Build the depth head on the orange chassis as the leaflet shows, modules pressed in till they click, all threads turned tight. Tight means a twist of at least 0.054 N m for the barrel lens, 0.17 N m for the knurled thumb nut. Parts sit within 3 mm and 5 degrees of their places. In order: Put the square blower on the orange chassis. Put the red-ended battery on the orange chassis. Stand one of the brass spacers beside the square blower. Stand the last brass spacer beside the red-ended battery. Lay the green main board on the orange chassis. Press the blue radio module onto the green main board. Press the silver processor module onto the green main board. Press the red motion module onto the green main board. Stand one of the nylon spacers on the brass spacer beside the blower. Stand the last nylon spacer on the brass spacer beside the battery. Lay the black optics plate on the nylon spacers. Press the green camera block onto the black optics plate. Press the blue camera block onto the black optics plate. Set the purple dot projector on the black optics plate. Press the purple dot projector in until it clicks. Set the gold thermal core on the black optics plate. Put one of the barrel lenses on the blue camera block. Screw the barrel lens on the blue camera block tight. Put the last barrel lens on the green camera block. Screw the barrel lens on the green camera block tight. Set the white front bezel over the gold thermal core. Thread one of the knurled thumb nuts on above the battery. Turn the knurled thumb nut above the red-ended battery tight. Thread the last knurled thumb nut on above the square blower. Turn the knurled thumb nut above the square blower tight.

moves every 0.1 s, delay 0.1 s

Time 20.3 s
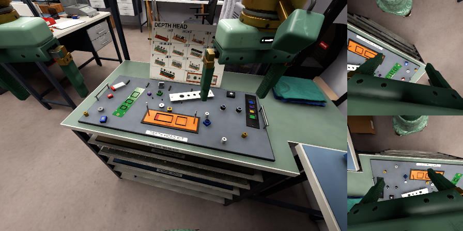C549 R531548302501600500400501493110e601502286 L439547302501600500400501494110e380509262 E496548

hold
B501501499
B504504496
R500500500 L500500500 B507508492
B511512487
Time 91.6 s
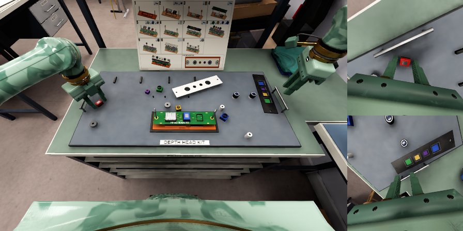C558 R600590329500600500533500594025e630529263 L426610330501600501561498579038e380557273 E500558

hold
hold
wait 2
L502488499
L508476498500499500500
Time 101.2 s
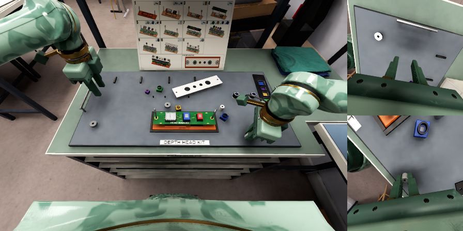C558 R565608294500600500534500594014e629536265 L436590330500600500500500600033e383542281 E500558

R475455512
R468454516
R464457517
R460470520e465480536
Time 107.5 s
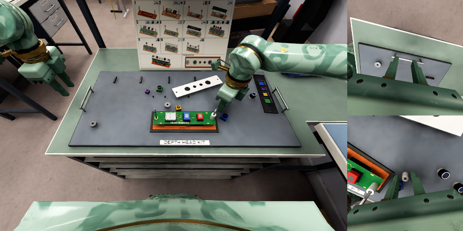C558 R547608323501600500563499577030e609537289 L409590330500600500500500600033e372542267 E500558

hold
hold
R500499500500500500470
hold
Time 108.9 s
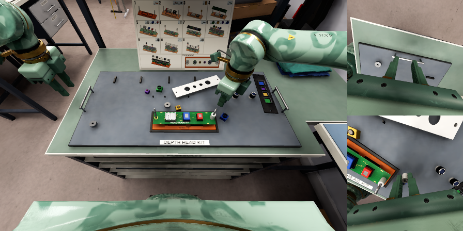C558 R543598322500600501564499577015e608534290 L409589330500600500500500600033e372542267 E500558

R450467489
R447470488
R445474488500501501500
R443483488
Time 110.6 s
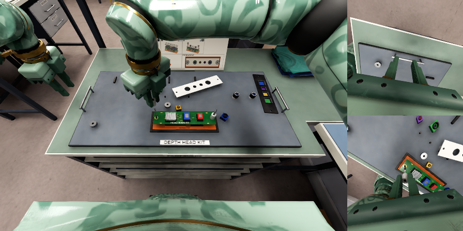C558 R485582310500600501564499576015e557525305 L409589330500600500500500600033e372542267 E500558

R500513498
R501510499500500499500
R501508499
R500505499
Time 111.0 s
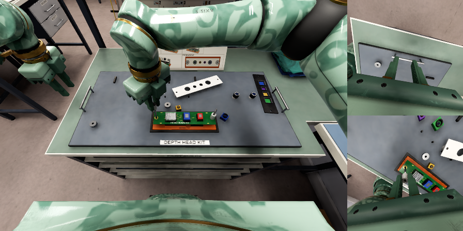C558 R485587309500600501564499577015e557528306 L409590330500600500500500600033e372542267 E500558

R500503499
hold
L500499499
hold
R500501499
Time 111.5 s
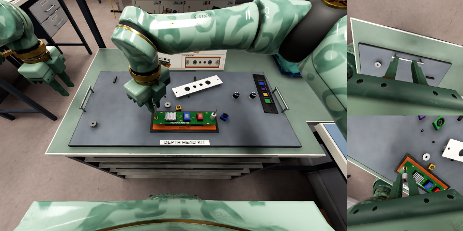C558 R485589309501600501564499577015e557529306 L409589330500600500500500600033e372542267 E500558

R500509499
R500518500
R501523500
R500522499
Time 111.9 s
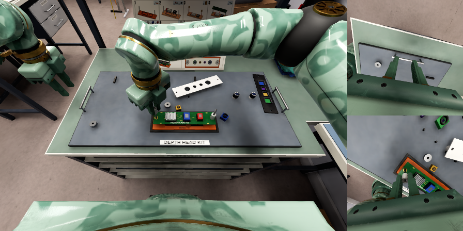C558 R485595309501600501564499577015e557531306 L409589330500600500500500600033e372542267 E500558

R500517499
R500512499
R500508500
R500506500
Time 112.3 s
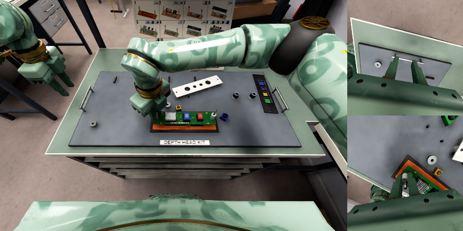C558 R485601309501600501564499577015e556536306 L409589330500600500500500600033e372542267 E500558

hold
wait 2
R500501499
R500500499500500500510
hold
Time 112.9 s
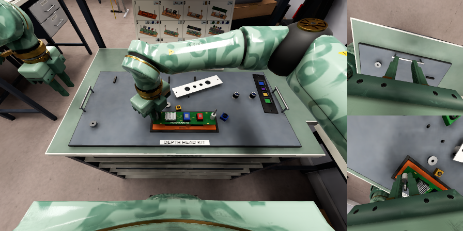C558 R485602309501600501564499577015e556537306 L409589330500600500500500600033e372542267 E500558

hold
hold
R501485500
R501470500
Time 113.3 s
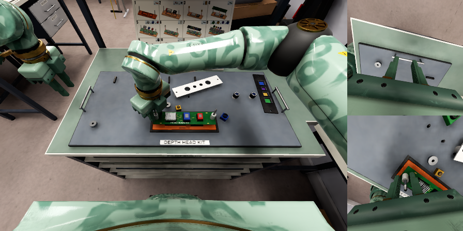C558 R485602309501600501564499577025e556537306 L409589330500600500500500600033e372542267 E500558

R504461500
R510460502500502500540
R529474510500507500540
R547492517499511500523
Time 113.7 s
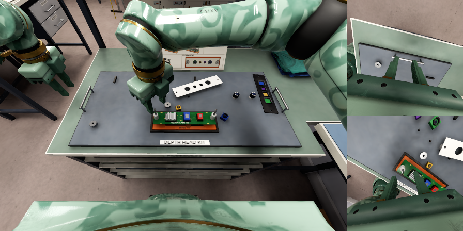C558 R487587310500600501565499576043e559527306 L409589330500600500500500600033e372542267 E500558

R557501521499514500500e551507495
R558503522500514500500e552507491
R557504521500514500500
R557504521500514499500
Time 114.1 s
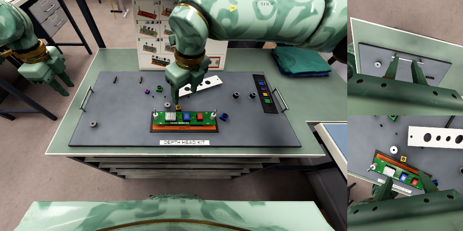C558 R512586320500600501580500560066e580528303 L409590330500600500500500600033e372542267 E500558

R558504521500514499500
R559504521500514500500
R557506521500514500500
R557508521500514499500
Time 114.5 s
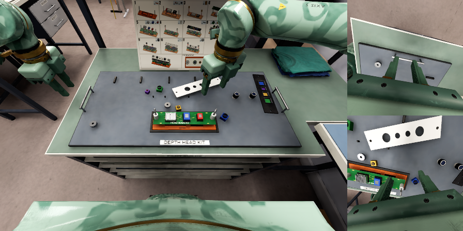C558 R538588329500600500591500542066e599529296 L409589330500600500500500600033e372542267 E500558

R556509521500513499500
R557511521500514500500
R556511521500514500500
R557512521500514499500
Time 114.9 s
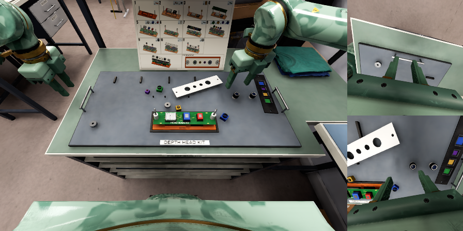C558 R562593338500600500597500522066e612531287 L409589330500600500500500600033e372542267 E500558

R557512521500513499500
R555511521500513500500
R551510519501512500500
R544509517501511499500
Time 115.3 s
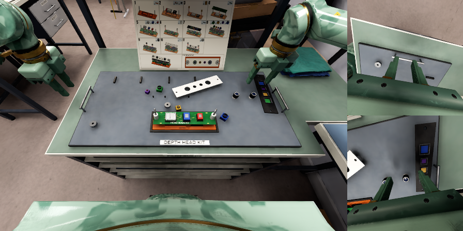C558 R587598347500600499600500503066e617534283 L409589330500600500500500600033e372542267 E500558

R533507513501508499500
R521504508500505499500
R511502504500503499500
hold
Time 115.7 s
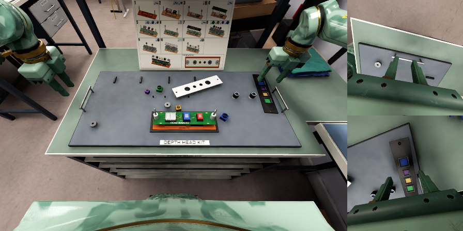C558 R599601352500600499600500492066e617536282 L409589330500600500500500600033e372542267 E500558

R499499500501500500500
hold
R500501500
R500508500500500499500
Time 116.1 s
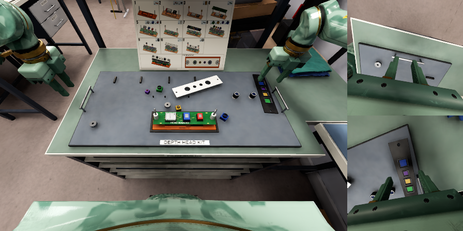C558 R600601352501600500600499491066e617536282 L409589330500600500500500600033e372542267 E500558

R499515499
R499518499501500499500
R499518500
R500515500
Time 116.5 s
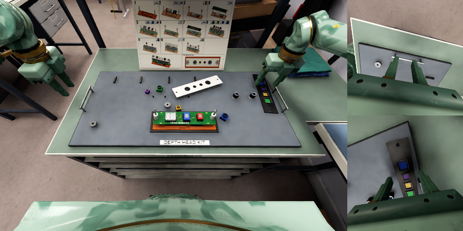C558 R599607352502600500600498491066e616539283 L409589330500600500500500600033e372542267 E500558

R500513499
R500507499
hold
R500499500500500500500
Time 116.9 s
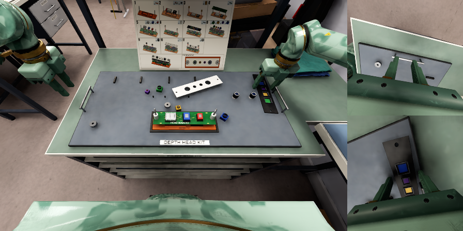C558 R600612352502600500600498492066e616541283 L409589330500600500500500600033e372542267 E500558

R500499500500500500460
R500499500500500500460
R500500499500500500460
R500500499500500500490
R500500499500500500490
R500500499500500500490
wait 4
R499491499
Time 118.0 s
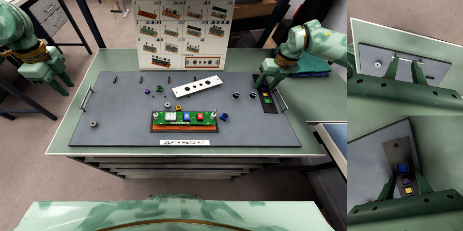C558 R600612352502600500600498492051e616541283 L409590330500600500500500600033e372542267 E500558

R498480499
R498467500
R499459499
R499456499
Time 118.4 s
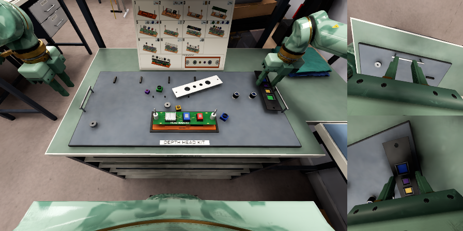C558 R599604352502600500600498492051e617538283 L409589330500600500500500600033e372542267 E500558

R496458497500502500500
R482469490499509500500
R467482482499516500500
R459492478500521500500
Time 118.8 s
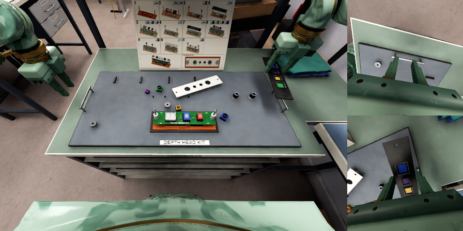C558 R597589351502600501599498488051e618530281 L409589330500600500500500600033e372542267 E500558

R455497476500523501500
R453500475499524501500
R453500475499524501500
R453500475499524501500
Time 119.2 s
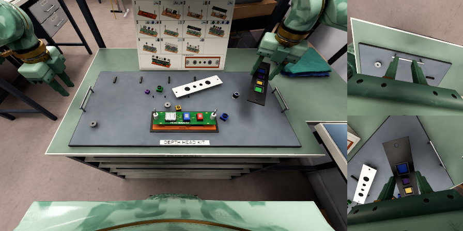C558 R579586342502600501591499458051e618531281 L409589330500600500500500600033e372542267 E500558

R453500474499524501500
R453500475500523501500
R453500475500523500500
R453500475499524500500
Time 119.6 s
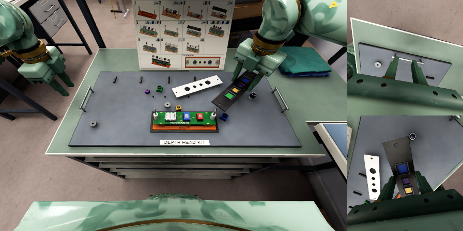C558 R557586330501600501567500425051e613533286 L409589330500600500500500600033e372542267 E500558

R453500475499524501500
R453500475500524501500
R455500476500523501500
R457500477499522501500
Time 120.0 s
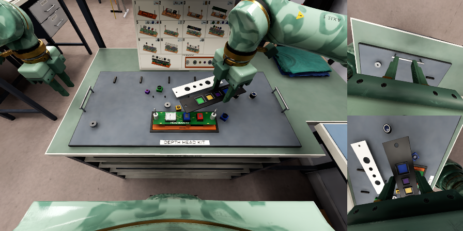C558 R536586320501600501535501406051e603537294 L409589330500600500500500600033e372542267 E500558

R459500478499520501500
R468500482500516500500
R477500487500512500500
R488504493500507501500
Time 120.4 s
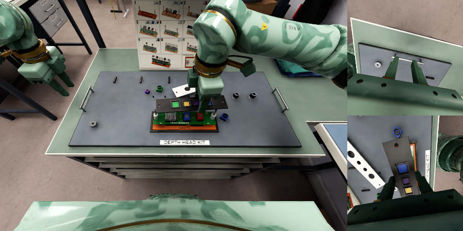C558 R519586311501600501506501400051e590541300 L409590330500600500500500600033e372542267 E500558

R496507498
R500505499
hold
hold
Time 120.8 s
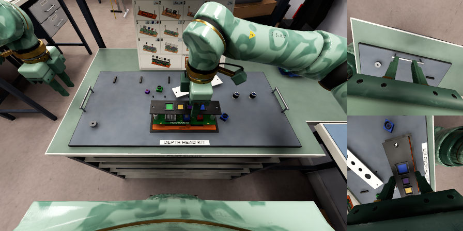C558 R516588309500600501500501400051e587543301 L409589330500600500500500600033e372542267 E500558

R500502500
R500504500501499499500
R500504500
R499504500501500500500
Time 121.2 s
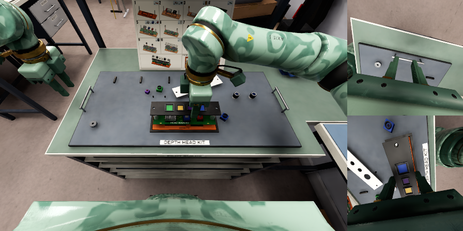C558 R516589309501600501501501400051e587544301 L409590330500600500500500600033e372542267 E500558

R500504500
R500504499
L500500500
hold
hold
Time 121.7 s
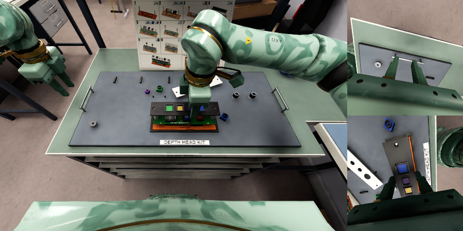C558 R516590309501600502501502400051e586544301 L409590330500600500500500600033e372542267 E500558

hold
R501498499
R501492499
R500491500
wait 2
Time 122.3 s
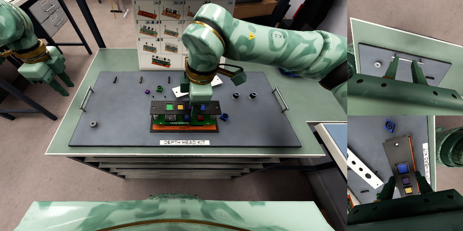C558 R516588309501600502500502400051e586543301 L409590330500600500500500600033e372542267 E500558

hold
R500502499
R500505499
R500505499
R500504499
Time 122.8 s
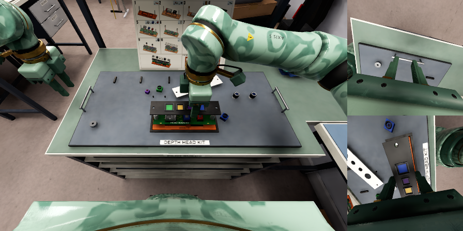C558 R516589309501600502500502400051e586543301 L409590330500600500500500600033e372542267 E500558

R500504499
R501504499
R501504499500501500500
hold
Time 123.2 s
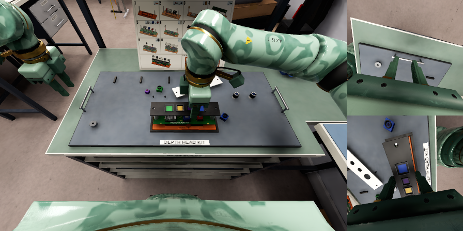C558 R516590309501600502500502400051e587544301 L409590330500600500500500600033e372542267 E500558

hold
R501503499
R500502499
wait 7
R500503500
hold
R501502500
R502502499
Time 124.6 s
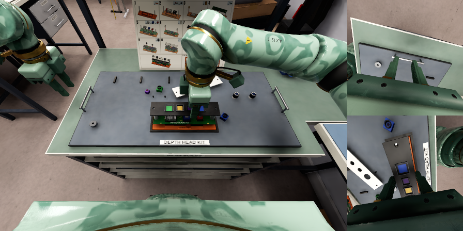C558 R516590309501600502500502400051e587544301 L409590330500600500500500600033e372542267 E500558

R501503499
R500503498500500500500
R500502498
hold
R499502498
R498503499
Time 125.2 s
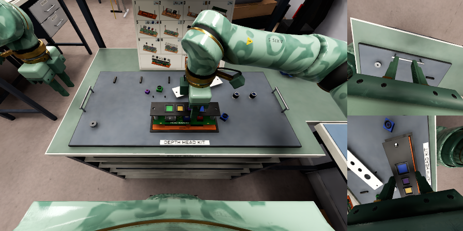C558 R516590309501600503500503400051e587544301 L409590330500600500500500600033e372542267 E500558

hold
R499502501
R500502502
R500502502
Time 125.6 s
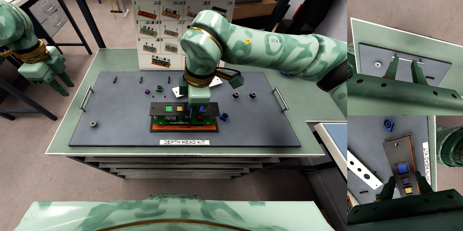C558 R515590309501600502500502400051e586544302 L409589330500600500500500600033e372542267 E500558

R501502502
R502503502
R503502501
R504502500
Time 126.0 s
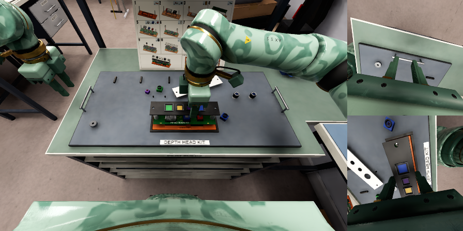C558 R515590310501600502500502400051e586544302 L409590330500600500500500600033e372542267 E500558

R504503499
R502503497
hold
R501502496
